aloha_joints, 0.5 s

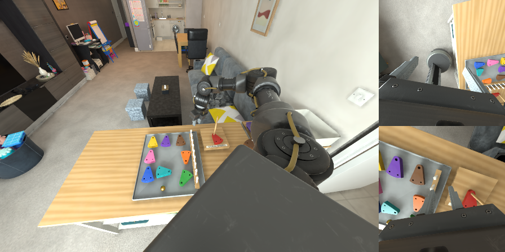R joints 85 67 -101 92 -66 -8 122, 506 -523 178, 18 -2 -98, -14 -99 0, 32. L joints 136 40 -124 120 -72 29 -170, 450 299 429, 0 0 -100, 44 -90 0, 110. Torso joints 917. Base. Head -45 45. Camera 108 -58 756, 50 -50 -71, -71 -71 0
[2.382, 0.702, -2.157, 2.091, -1.257, 0.506, -2.964, 1.00, 1.485, 1.168, -1.756, 1.612, -1.157, -0.140, 2.137, 0.29, 0.917, 0.000, 0.000, 0.000, -0.785, 0.784]

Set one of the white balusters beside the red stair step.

[2.385, 0.702, -2.155, 2.094, -1.258, 0.509, -2.960, 1.00, 1.393, 1.037, -1.812, 1.445, -1.014, -0.134, 2.116, 0.29, 0.917, 0.000, 0.000, 0.000, -0.784, 0.784]
